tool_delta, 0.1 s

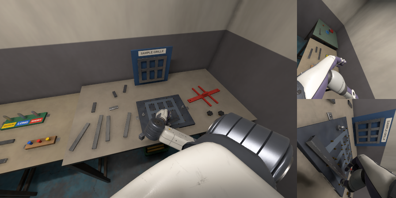R 119 585 349, 67 73 16, -23 0 97, 15, tips 15 26 124, 15 68 126, 7 44 74, -10 40 66, -21 39 59. L -459 181 230, -10 10 99, 97 -20 12, 96, tips 15 12 123, 21 -106 124, 4 -106 125, -13 -107 122, -28 -104 102. Base. Head -37 48. Camera 643, 0 74 67, 100 0 0

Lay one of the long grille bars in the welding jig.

R508502487495500494506t501496500i500504500m500500500r500500500l500500500 L500500500 B500500500 E501500
